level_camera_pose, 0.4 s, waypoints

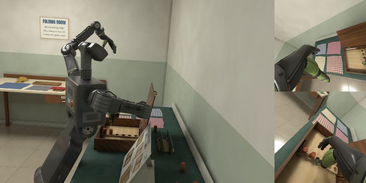R -155 653 1698, -2 100 -1, 2 1 100, 42, tips 15 18 124, 24 75 125, 6 75 125, -10 40 66, -21 39 60. L -225 142 1932, 0 100 0, -88 0 -48, 96, tips 15 12 123, 21 -106 124, 4 -106 125, -13 -107 122, -28 -104 102. Base. Camera 777, 1 23 97, 100 -6 0
R461663674498600499502501600042t500500500i500500500m500500500r500500500l500500500 L444536733500600500412500452096t500500500i500500500m500500500r500500500l500500500 B500500500

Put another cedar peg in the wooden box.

R465642664500600500509500600043m500501500 L444535733500600500412500452096
